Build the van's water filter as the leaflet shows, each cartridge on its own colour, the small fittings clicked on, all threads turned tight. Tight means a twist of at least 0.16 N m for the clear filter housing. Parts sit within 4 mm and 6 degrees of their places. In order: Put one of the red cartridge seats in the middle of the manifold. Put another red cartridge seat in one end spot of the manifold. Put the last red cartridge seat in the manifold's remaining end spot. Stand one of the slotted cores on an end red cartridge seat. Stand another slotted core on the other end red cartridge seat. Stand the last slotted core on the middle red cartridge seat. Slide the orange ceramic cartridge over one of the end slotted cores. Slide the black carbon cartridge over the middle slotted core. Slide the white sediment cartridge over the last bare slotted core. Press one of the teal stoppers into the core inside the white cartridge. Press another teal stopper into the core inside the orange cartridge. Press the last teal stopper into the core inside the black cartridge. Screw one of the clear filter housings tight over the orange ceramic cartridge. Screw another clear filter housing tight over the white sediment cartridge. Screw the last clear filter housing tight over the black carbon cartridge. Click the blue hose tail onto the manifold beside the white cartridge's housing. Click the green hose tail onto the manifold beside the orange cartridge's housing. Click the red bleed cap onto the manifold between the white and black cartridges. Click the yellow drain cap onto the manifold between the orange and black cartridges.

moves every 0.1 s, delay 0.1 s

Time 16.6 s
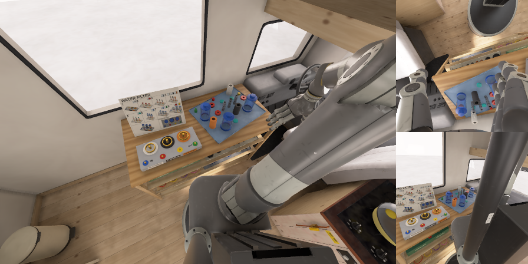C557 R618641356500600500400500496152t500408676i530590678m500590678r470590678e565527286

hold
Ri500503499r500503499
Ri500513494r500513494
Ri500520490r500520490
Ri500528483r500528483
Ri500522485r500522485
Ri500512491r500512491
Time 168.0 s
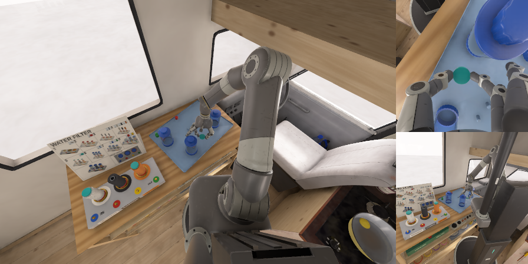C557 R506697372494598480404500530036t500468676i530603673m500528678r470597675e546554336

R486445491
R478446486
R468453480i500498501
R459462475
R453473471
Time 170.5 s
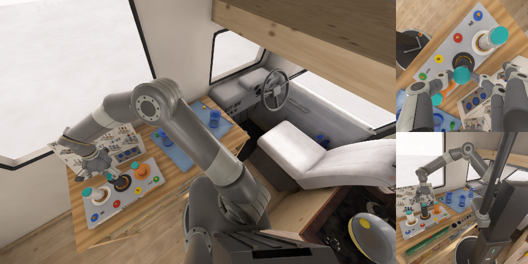C557 R384672295496598480403501525036t500468676i530598675m500528678r470594677e475557309

hold
hold
hold
hold
hold
hold
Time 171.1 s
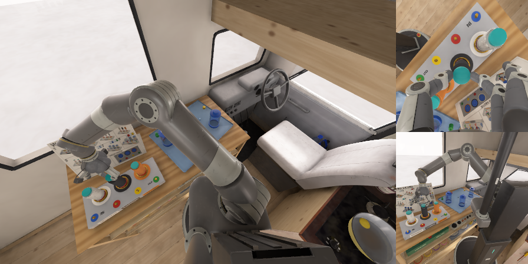C557 R382673294495598480403500526036t500468676i530598675m500528678r470594677e473559309

R500504500t500520493m500470488r500502499
R499509501t500525491m500464485
R499511501m500464484r500501500
R500510500m500463484
R501507499i500499500r500499500
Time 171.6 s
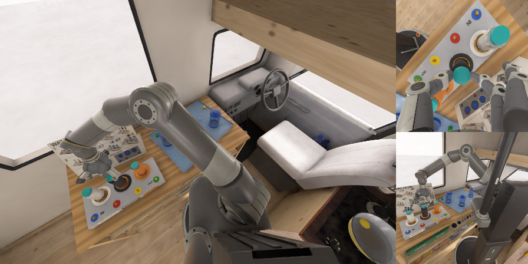C557 R382677295495598480403500526035t500469675i530598675m500527678r470596676e472561309

R501506500
R500506501
R500505500i500498501
R501504500
R501504500
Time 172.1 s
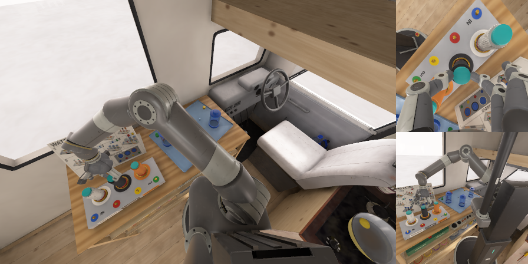C557 R382679295495598480403500525035t500469675i530596676m500527678r470595676e471562309

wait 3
R500501500t500512497m500480494
R500500500t500501500m500499500
R500500500t500498500m500501500
R501499500t500497500m500502500
R501496500m500502500
R500491500
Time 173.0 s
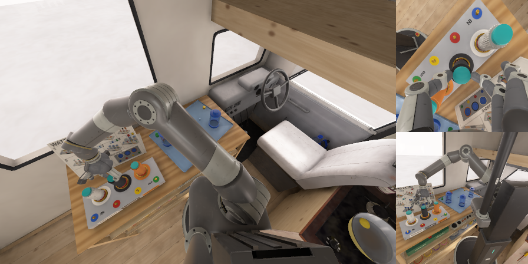C557 R382678295495598480403500526041t500466675i530595677m500530678r470595676e471561309

R500489500
R500490500i500515492m500502500r500514493
R500494500i500517491r500517491
R500496500t500499500i500517490r500520488
Ri500513491r500517488
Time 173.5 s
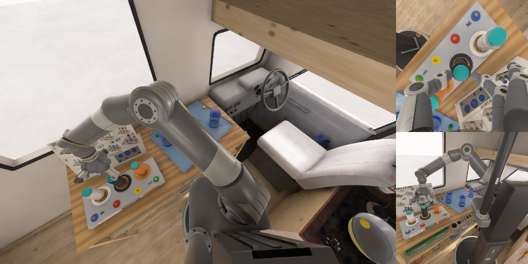C557 R382674295495598480403500526043t500466675i530609669m500533678r470608669e472559309

Ri500510492r500513490
Ri500509493r500508493
Rr500504496
Rt500503501i500506494m500495500r500503498
Rt500504501
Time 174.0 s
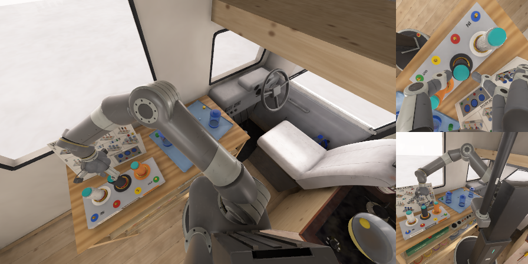C557 R382674295495598480403500526044t500465675i530620661m500533678r470623658e473559308

R501500500501501499500t500504500i500504496m500495500
Rt500505500m500495500
R500500500500500500500t500506500m500495500
Rm500495500
Rt500505500m500495500
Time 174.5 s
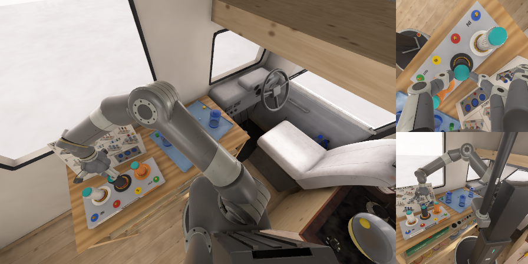C557 R382674295496598480404501526032t500471676i530620661m500526678r470625657e472559308

R500499499t500505500m500495500
Rt500505500m500495500
R500501500500499500500t500505500m500495500
R500502501t500505500m500495500
R500504500t500505500m500495500
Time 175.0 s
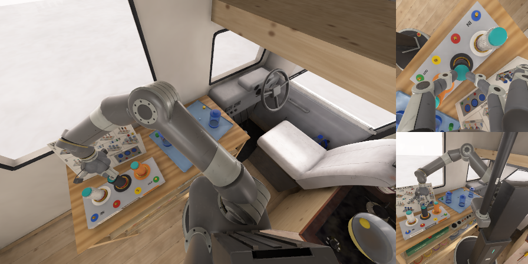C557 R382674295496598480403501525016t500478676i530620661m500518678r470625657e472559308

R501505500t500505500m500494500
R501509500t500501500m500495500
R501513500m500495500
R501515499m500496501
R501518500t500501499
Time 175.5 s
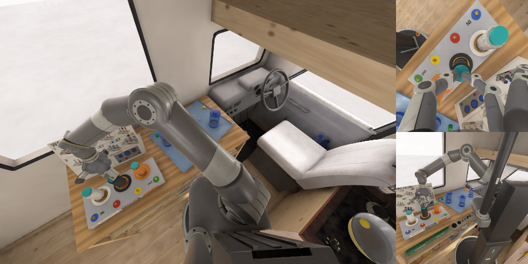C557 R381676295495598480403500525005t500480677i530620661m500508676r470625657e471560309

R501520500t500502499m500505502
R501521500t500515494i500503498m500488494r500498502
R501521500t500527488i500499501m500471482r500495505
Rt500535481i500495504m500460470r500491508
Rt500533483i500491507m500463473r500491507
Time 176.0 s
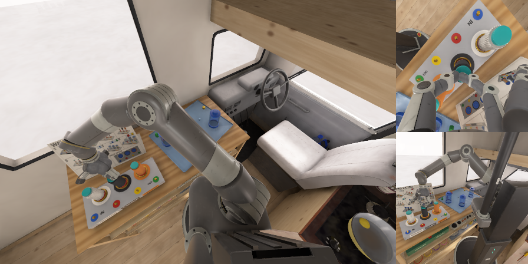C557 R381677295496598480403502526000t500483673i530621660m500501672r470623659e469561309

Ri500491506r500492506
Ri500492505r500492506
Ri500492505r500492505
R498517502t500494503i500514489m500520506r500511491
R498509501t500493503r500511492
